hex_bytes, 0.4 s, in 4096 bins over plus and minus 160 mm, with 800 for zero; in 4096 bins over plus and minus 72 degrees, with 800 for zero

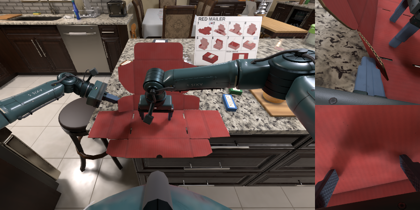R -5 416 373, 0 97 23, -100 0 2, 100. L -160 385 435, 88 48 3, 3 0 -100, 0. Base. Head 0 43. Camera 1348, 0 68 73, 100 0 0

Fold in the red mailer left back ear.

8117F67FA7FC8E47FE17B95F8F19CD8887FB7C3FFE800800800800800
